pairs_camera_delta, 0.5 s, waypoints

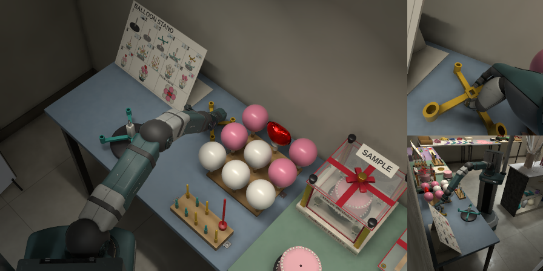R 35 -53 1977, -21 31 93, 81 -47 34, 17, tips 15 24 124, 15 69 125, 7 43 66. Base. Camera 1597, 1 -58 -82

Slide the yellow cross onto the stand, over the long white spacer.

position x=-1 y=+0 z=+0 rotation rx=-7.4 ry=-1.6 rz=-13.6 grip=-15 thumb thumb_x=+0 thumb_y=+5 thumb_z=-1 index index_x=+0 index_y=-5 index_z=-1 middle middle_x=+0 middle_y=+1 middle_z=-1 | base forward=+0 left=+0 turn_left=+0.0
